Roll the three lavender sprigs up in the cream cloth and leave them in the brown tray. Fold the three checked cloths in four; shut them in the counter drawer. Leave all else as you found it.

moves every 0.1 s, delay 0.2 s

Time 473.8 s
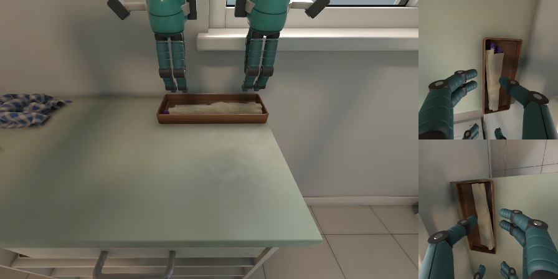C542 R520531331500598522498522402037t500473645i512527646m488527646e584457285 L484530333501598522501478598037t500527645i512474646m488473646e430437285 E500542

R507487483496500500500t500503500i500498500m500498500 L491488483496500500500t500497500i500502500m500501500
R507488484496500500500t500499501i500501501m500501501 L490488483496500500500t500501501i500499501m500499501
R509488483495500500500i500500501m500500501 L487488482495500500500i500501500m500500501
R511487482495500500500t500499500e512489493 L485488481495500501500m500500501
R512488481495500500500i500499500m500499500e513489492 L484489480495500500500m500501500
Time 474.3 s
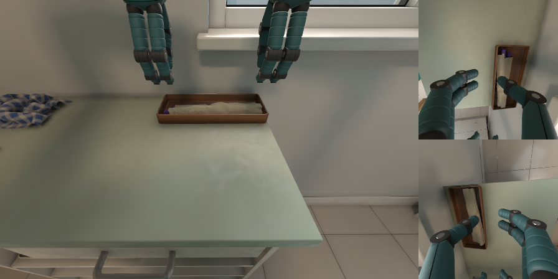C542 R524524322500599515499515401034t500475645i512526646m488526646e590452282 L479523323501599515502485599034t500525645i512475647m488474647e423431282 E500542

R513488480495500500500 L483489480495500500500
R513488481495500500500 L482489481495500500500
R512489482495500500500t500501500i500499500m500499500 L483490482495500500500t500499500m500501500
R511491484496500500500 L484491483496500500500
R510492486496500500500 L485492485496500501500
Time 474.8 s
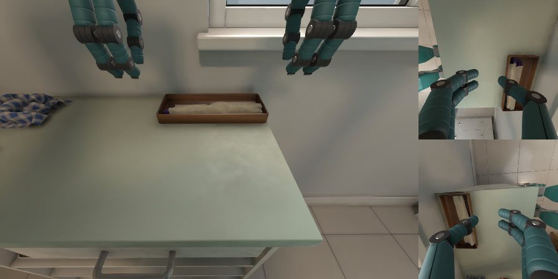C542 R531517311500600506498506400034t500474645i512525647m488525647e598447277 L470516313501600506502494600034t500526646i512475647m488475647e412426276 E500542

R509493488i500499500m500499500 L487494487i500501500
R507495491498500500500 L490496490497500500500
R504497495 L494498495
hold
hold
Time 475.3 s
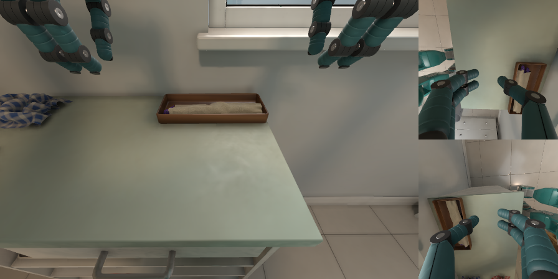C542 R535513305500600501499501400032t500475645i512524647m488524647e603445273 L463513305500600500502500600032t500525646i512476646m488476647e404424271 E500542

hold
B500502500
B500505500
B500509500
B500512500
B500515500
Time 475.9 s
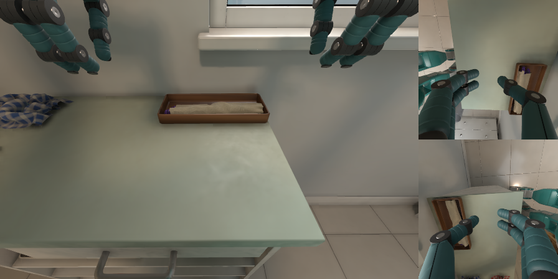C542 R535513304500600500499500400032t500475645i512524647m488524647e603445273 L462513305500600500502500600032t500525646i512476646m488476647e404424271 E500542

B500518500
B500522500
B500525500
B500528500
B500529500
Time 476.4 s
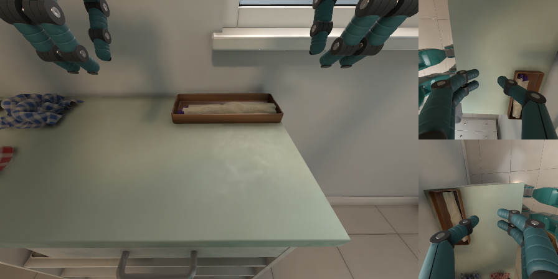C542 R536512304500600500499500400032t500475645i512524647m488524647e605444273 L463512304500600500501500600032t500525646i512476646m488476647e405423269 E500542

B500532500
B500534500
B500535500
R499500500 B500536500
B500537499
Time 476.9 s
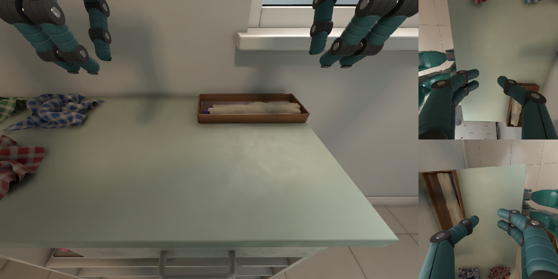C542 R534512303500600500499500400032t500475645i512524647m488524647e604444272 L462512304500600500501500600032t500525646i512476646m488476647e405423269 E500542

B500539499
B500539500
B500539500
B500539500
B500538500
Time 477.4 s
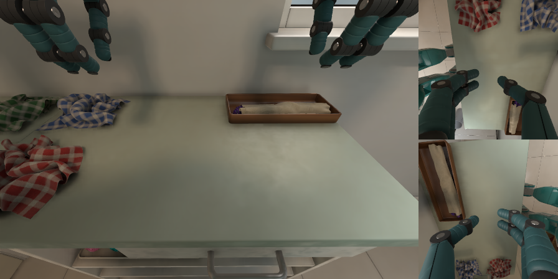C542 R536512304500600500500500400032t500475645i512524647m488524647e607445273 L463513304500600500501500600032t500525646i512476646m488476647e407424269 E500542

B500536500
B500535500
B500534500
B500532500
B500530500
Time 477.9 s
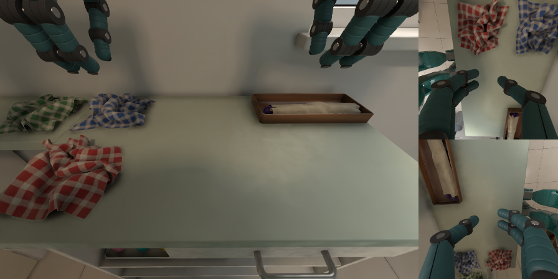C542 R533512300500600500498500400032t500475645i512524647m488524647e603444269 L460512301500600500502500600032t500525646i512476646m488476647e403424267 E500542

B500528500
B500525500
B500522500
B500519500
B500516500
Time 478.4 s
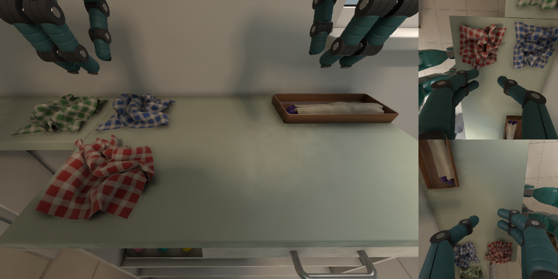C542 R534511303500600500499500400032t500475645i512524647m488524647e604443272 L462511304500600500501500600032t500525646i512476646m488476647e405423269 E500542

B500512500
B500509500
B500506500
hold
hold
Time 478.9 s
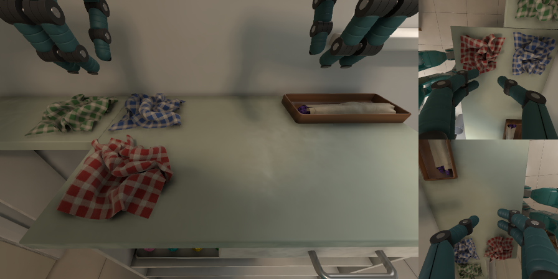C543 R536513304500600500499500400032t500475645i512524647m488524647e604445273 L463513305500600500501500600032t500525646i512476646m488476647e405424270 E500542

hold
hold
hold
hold
E509502
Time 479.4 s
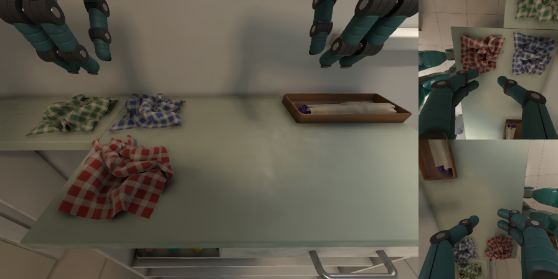C543 R536513304500600500499500400032t500475645i512524647m488524647e604445273 L463513305500600500501500600032t500525646i512476646m488476647e404424270 E500542

E529508
E552514
E560516
E547512
hold
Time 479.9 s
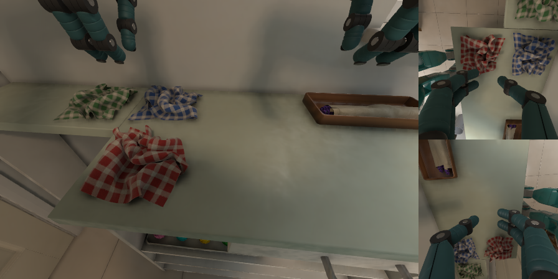C542 R543510300500600500488500401032t500475645i512524647m488524647e607442261 L471510308500600500512500599032t500525646i512476646m488476647e409422280 E508544

hold
hold
hold
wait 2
R497501499499503500500t500501500i500499500m500499500 L500501500500502500500m500501500
R493502498499506501500t500500501 L501503501499504501500t500499500
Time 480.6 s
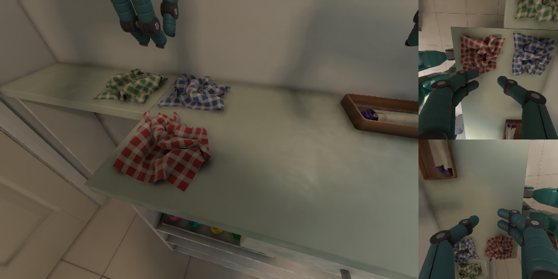C546 R554509294500600501474500403032t500475645i512524647m488524647e613441247 L484509313500600500526500597032t500525646i512476646m488476647e419421294 E515546

R490503497498508501500t500504499i500497499m500497499 L501504501499506501500i500501500
R489504497498509501500t500502500i500498500m500498500 L501505501499507501500m500501500
R487504497498511502500t500505498i500496499m500497499 L501505501499508502500t500496499i500503499m500504499
R485505496498512502500t500501500i500499500m500499500 L502506501499509502500t500499500i500499500m500501500
R484505495497514502500t500503499i500498499m500498499 L502506501499510502500t500496499i500502500m500503499
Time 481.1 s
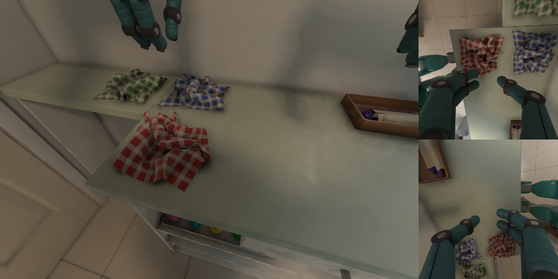C546 R551510293499600498463498407028t500477645i512522646m488522646e611442250 L485511313499600498534502594031t500524646i512476646m488476647e420422295 E515546

R483506495497515502500t500500501i500500501m500499501 L502507502499510502500t500501500i500499500m500499500
R481507496497515502500t500503500i500498500m500498500 L502508502499511503500t500497500i500502500m500503500
R481507496497515503500t500500501i500499501m500499501 L502508501499512503500t500501500i500499500m500499500
R481507496497515503500t500504499i500497499m500497499e492501507 L502508501498513502500t500497500i500502500m500502500
R481507495497516503500t500499500i500501500m500501500 L502509502498513502500t500501500m500500501
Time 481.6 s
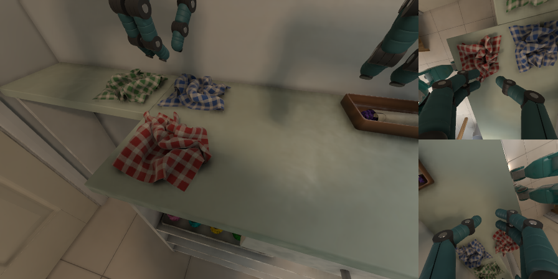C546 R541513291494600494441492420024t500479645i512520646m488520646e607444254 L485515314494600497551506586027t500522645i512477646m488479646e424425298 E515546

R480507496498515502500i500499500m500499500 L502509502499514503500t500497500m500502500
R481508496497514502500t500498501i500501501m500501501 L502510501499514503500t500501500m500501500
R482507497498514503500t500503500i500498500m500498500 L503509502498514503500
R483508498498513503500t500501500 L503510502498515503500t500501501i500499501
R483508498499512502500t500504499i500496499m500496499 L502510502498515503500i500501500
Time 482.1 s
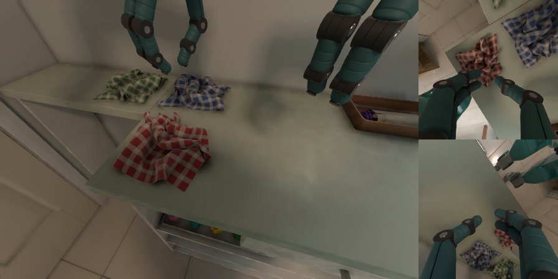C546 R531518288488599491421485440022t500480645i512519646m488519646e603446258 L486520315488599497570511570023t500520645i512479646m488480647e429429300 E515546

R482508499499512502500t500499500i500500501m500501500 L502510501498515503500t500499500i500502500
R481509499499512502500t500502500i500498500m500498500 L503510502499515503500t500497499i500503499m500503499
R481510499499512503500t500499501i500501501m500501501 L503510502499515504500t500499500i500499500m500501500
R481511499499513503500e491504508 L502510502498515504500t500496499i500502499m500502499e513505502
R480511500500513503500i500499500 L503510502498515503500t500500501i500501500m500500501
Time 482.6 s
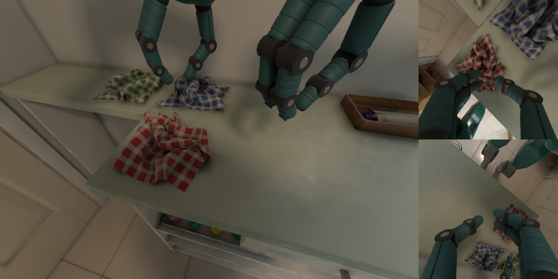C546 R521522287482598492410481461018t500482645i512517647m488517646e599449262 L488525316481598498586518547023t500520645i512480646m488481646e434434302 E515546

R479511500500512503500i500499500m500499500 L503509501498515503500t500497499i500502500m500502500
R479512500500513503500 L502509501498514503500t500501501m500501501
R479513500500513503500 L502509501498514503500i500501501
R480512499500512503500t500501500 L502509502499514503500t500501500
R480512500500512503500 L502509502499513502500
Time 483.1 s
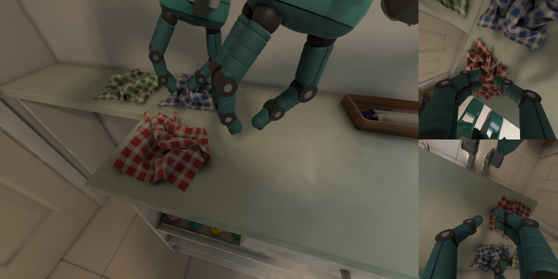C546 R509528287476597496404476485018t500482646i512517647m488517647e593452266 L489530317474597500595525520018t500518645i512482646m488483647e441437303 E515546

R481512500500511503500 L502509501499512502500t500498500m500501500
R481512501500511503500 L501508501499511502500t500499500i500501500
R482511501500510503500t500501500i500498500m500499500e488506506 L501507501498511502500t500501500
R484511500501509503500i500499500 L502506501498510502500t500499500i500502500
R485510500501509503500 L502506501499509502500i500501500m500501500
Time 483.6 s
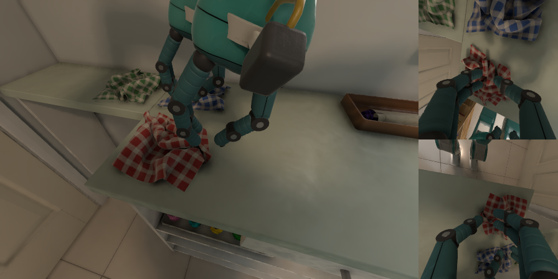C546 R499535287471596502405471506017t500483646i512516647m488517647e586458270 L490535318470595505595530497018t500518646i512482647m488483647e445440304 E515546

R486509500500508502500 L501506501499508502500i500501500
R488508501500507501500m500499500 L501505501499507502500i500501500
R490507501501505501500 L501504500500506501500t500499500
R492505501501504501500 L501503500500505501500i500501500m500501500
hold
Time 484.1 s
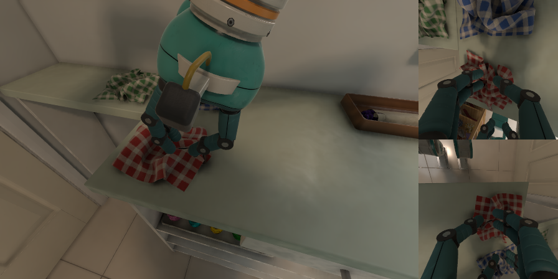C546 R490540287468594507408467521015t500483646i512515647m488516647e580462273 L490538318467594507592534480016t500517645i512484647m488484647e447443304 E515546

R499501500500501501500 L500500500500501500500
L500500500
hold
R500500500
R500503499500500501500 L501504500500500501500
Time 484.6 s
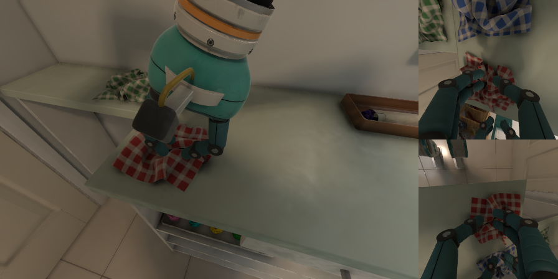C546 R488542287467594509409465524015t500483646i512515647m488515647e579464273 L491539318467594509591534476014t500516645i512485647m488485647e448443304 E515546

R500507498500500502500 L501508500500500502500
R500511497501500503500 L501512500501500503500
R499513497501500503500 L501514500501500504500
R499514497501500503500 L501516499501500504500
R499514497501500503500 L501515499501500503500
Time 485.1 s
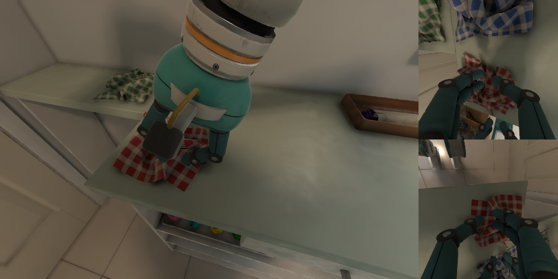C546 R488545286463593510411462524015t500483646i512515647m488515647e580466272 L491543318464593510589538476014t500516645i512485647m488485647e451446304 E515546

R499513497501500503500 L501513500501500502500
R499511498 L501512500501500502500
R500509499 L500510500e507505499
R500508500 L500509499e504503499
R500507501 L500507500
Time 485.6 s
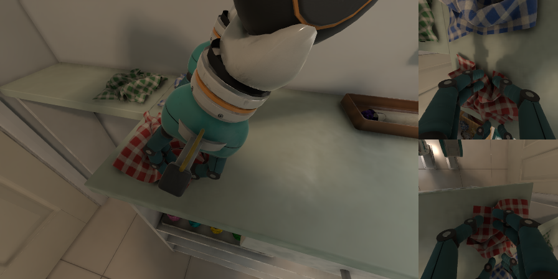C546 R487552285459591511412458523015t500483646i512515647m488515647e582473271 L492550318459591511587543477014t500516645i512485647m488485647e456452304 E515546

R500506501 L500506500
R501505500 L500505500
R500504499 L500504499
hold
R500502500
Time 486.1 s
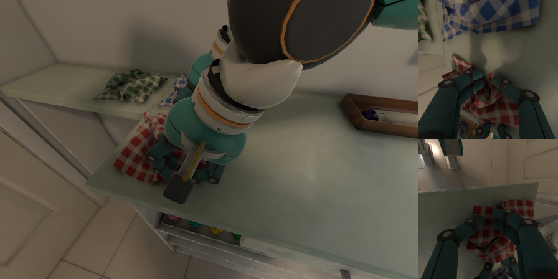C546 R488555285459591511412458524013t500485645i512515647m488515647e581475271 L492554318459591511587542477013t500516645i512485647m488485647e458454304 E515546

L499501500
Lt500502501
Rt500497502 Lt500503501
R501501500t500496502 L501501500
R502502500 L502501500
R504502499t500495502 L504502499t500504502
R506502498 L507501499500500499500t500505502
R509502498t500494502 L510501499
